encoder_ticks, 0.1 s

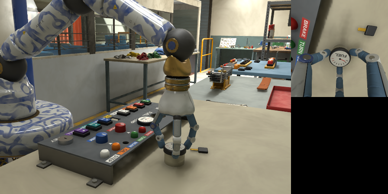R joints -16 47 -19 73 15 62 0, 625 48 44, 0 0 -100, 100 -7 0, 55, tips 0 -35 147, 32 19 147, -30 18 147. Torso joints 495. Base. Camera 846 -513 322, -46 85 -24, 88 48 1
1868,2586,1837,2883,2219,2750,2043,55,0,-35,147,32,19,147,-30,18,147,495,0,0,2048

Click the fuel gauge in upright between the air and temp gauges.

1866,2575,1836,2884,2216,2760,2045,38,0,-28,145,21,11,144,-21,12,144,495,0,0,2048
